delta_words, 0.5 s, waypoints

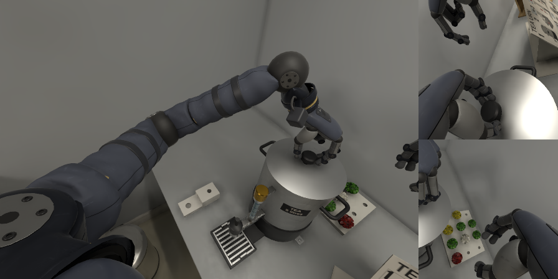R 396 310 209, 0 100 0, 34 0 94, 37, tips 15 21 124, 24 72 126, 6 73 125, -10 40 66, -21 39 60. L 245 357 293, 1 100 -2, -97 1 25, 31, tips 14 -23 125, 24 -68 126, 5 -69 125, -10 -43 56, -22 -42 51. Base. Camera 684, 0 71 70, 100 0 0

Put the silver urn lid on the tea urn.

R right 0 close 1t500500500i500500500m500501500r500500500l500500500 L right 0 open 15t501506500i500491500m501492500r500502506l500501503 B500500500
